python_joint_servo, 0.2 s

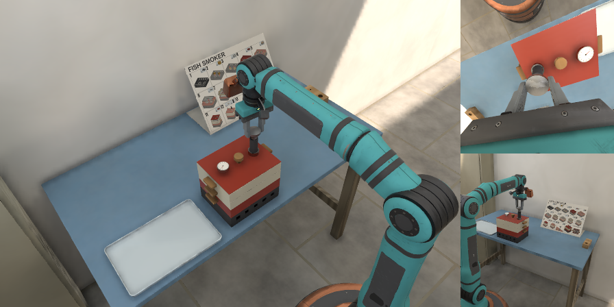R joints -16 -3 90 0 93 8, 603 157 1086, 0 0 -100, -14 99 0, 42. Base. Camera -237 556 1933, 65 -24 -72, -38 -92 -3
arm.servo_j([-0.284, -0.047, 1.562, -0.003, 1.624, 0.146])
arm.gripper.move(0.042)
base.move(0.000, 0.000, 0.000)

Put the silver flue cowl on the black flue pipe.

arm.servo_j([-0.285, -0.050, 1.589, -0.003, 1.599, 0.147])
arm.gripper.move(0.032)
